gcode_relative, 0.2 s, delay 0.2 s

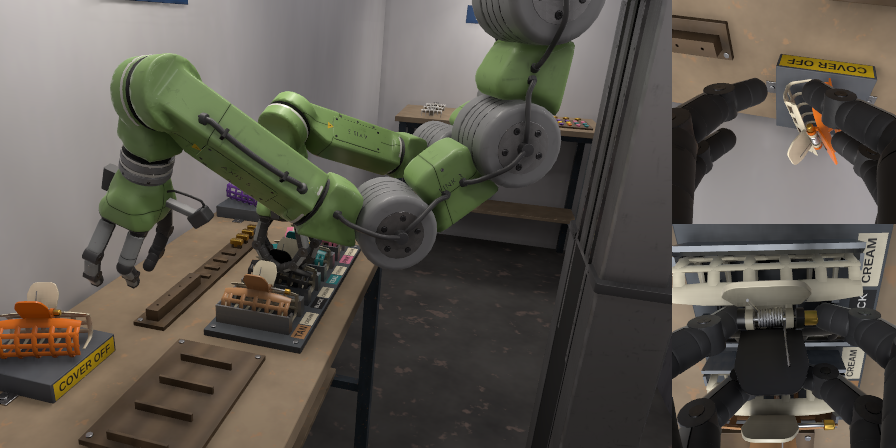R 426 70 926, 1 0 -100, -100 0 -1, 40, tips 19 -31 145, 18 25 145, -18 5 139, -18 -5 140. L 548 332 1019, 35 -16 -92, 0 98 -17, 20, tips 19 18 147, 18 -18 147, -18 -40 147, -18 41 147. Base. Camera 127 899 1333, 23 -91 -35, -96 -26 4

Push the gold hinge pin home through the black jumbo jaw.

T1 G91 G1 X2.6 Y0.9 Z0.0 A0.0 B0.0 C0.0 S25.6
T1 M100 (thumb) 0.2 -7.6 4.1
T1 M100 (index) 0.0 9.8 5.5
T1 M100 (middle) 0.0 8.8 5.5
T1 M100 (ring) 0.0 -8.9 5.6
T2 G91 G1 X-0.4 Y0.0 Z0.2 A0.0 B0.0 C0.0 S20.2
